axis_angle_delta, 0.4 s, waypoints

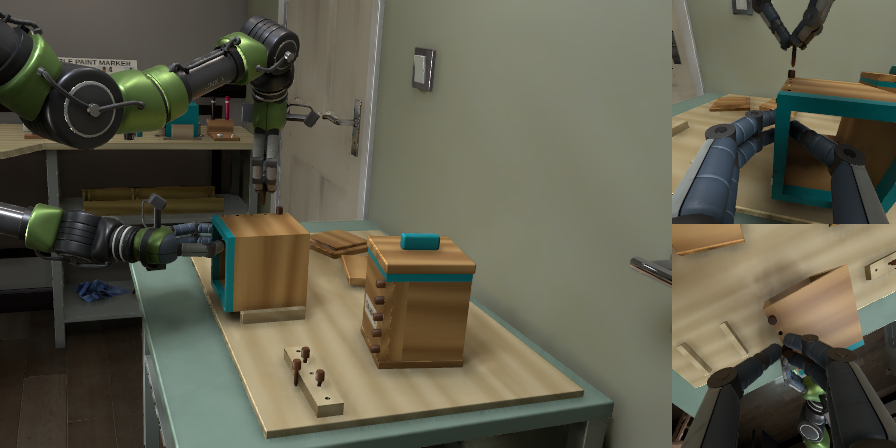R 660 98 1010, -5 -12 -99, -38 -91 13, 2, tips 0 -10 145, 12 8 146, -12 10 146. L 590 96 912, 100 8 0, 8 -100 -1, 5, tips 0 11 143, 12 -11 145, -12 -11 145. Base. Camera 312 -1055 1296, 37 89 -28, 93 -37 6

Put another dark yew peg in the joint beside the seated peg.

right position: 0.4 0.1 -1.6; gripper: 0.1; thumb: 0.0 0.2 -0.1; index: 0.0 0.0 0.0; middle: 0.0 -0.3 -0.1
left position: 0.0 -0.1 0.0; rotation: 0.72 0.00 0.69 0.1; gripper: 0.0; thumb: 0.0 -1.7 -0.7; index: 0.0 1.9 -0.9; middle: 0.0 1.7 -0.8
base: 0.0 0.0 0.0
